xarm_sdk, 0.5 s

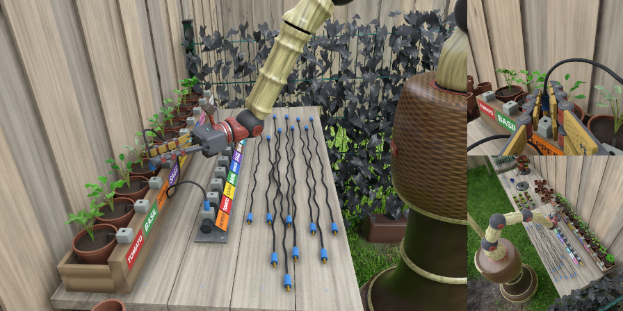R 837 231 167, 80 59 -7, 60 -80 1, 12. Base. Camera 524 1026 579, 13 -88 -45, -99 -11 -7
arm.set_servo_cartesian([837.1, 231.5, 166.8, 171.3, -86.2, 45.3])
arm.set_gripper_position(76)
base.move(0.0, 0.0, 0.0)

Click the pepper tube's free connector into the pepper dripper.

arm.set_servo_cartesian([836.8, 232.1, 155.2, 166.6, -86.5, 50.0])
arm.set_gripper_position(0)
base.move(0.1, -0.1, 0.0)
